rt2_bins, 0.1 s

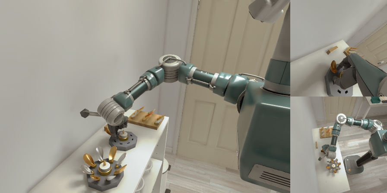R 568 -67 40, 3 -13 -99, 38 -91 13, 13, tips 14 26 124, 15 64 125, 7 45 63, -10 43 56, -22 42 51. Camera 192 500 490, 37 -86 -36, -91 -41 6

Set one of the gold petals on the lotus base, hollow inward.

0 127 128 133 128 128 128 222 129 129 128 128 128 128 128 128 129 128 128 130 128 127 129
